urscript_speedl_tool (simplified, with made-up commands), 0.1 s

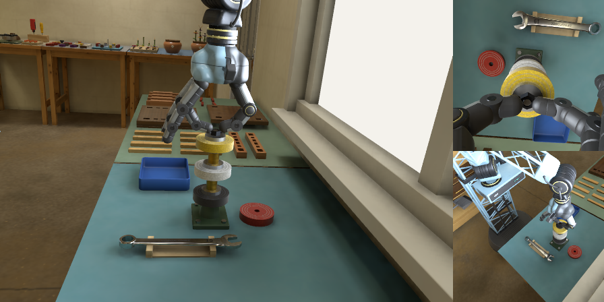R -6 232 753, 0 100 0, -99 0 -17, 12, tips 0 -20 157, 30 98 175, 0 15 160, -30 98 175. Camera 441, 3 34 94, 100 -8 0

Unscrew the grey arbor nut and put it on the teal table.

speedl(in_tool([0.000, 0.001, -0.010, 0.00, 0.00, 0.09]), a=5)
rq_move(255)
set_thumb([0.000, -0.070, 0.030])
set_index([0.000, 0.000, 0.000])
set_middle([0.000, 0.120, 0.070])
set_ring([0.000, 0.000, 0.000])
